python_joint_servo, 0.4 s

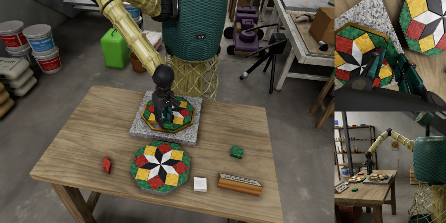R joints 130 35 31 107 117 53 14, 724 -249 111, 0 -1 -100, 53 -85 1, 34. Torso joints 635. Base. Camera 1458 -282 852, -72 5 -69, 6 100 1
arm.servo_j([2.269, 0.607, 0.534, 1.868, 2.043, 0.925, 0.238])
arm.gripper.move(0.034)
torso.move(0.635)
base.move(0.000, 0.000, 0.000)

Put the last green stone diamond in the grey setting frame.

arm.servo_j([2.306, 0.682, 0.472, 1.929, 1.999, 0.913, 0.245])
arm.gripper.move(0.024)
